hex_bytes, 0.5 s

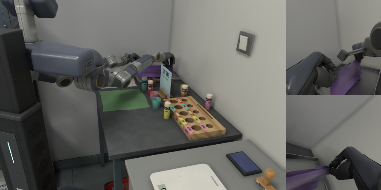R 194 499 1525, 44 81 39, 35 -55 76, 1, tips 13 40 125, 21 52 126, 4 59 124, -13 49 122, -28 51 109. L 1 485 1470, 72 64 27, -19 56 -81, 0, tips 16 -41 122, 21 -56 125, 4 -54 124, -12 -51 122, -28 -52 109. Base. Camera 1451, 1 44 90, 100 -3 0

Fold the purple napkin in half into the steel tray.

8AE93C770698845794FFF8008008008008008008008008008008008008008008007D7658733939706947FEA800800800800800800800800800800800800800800800800800800
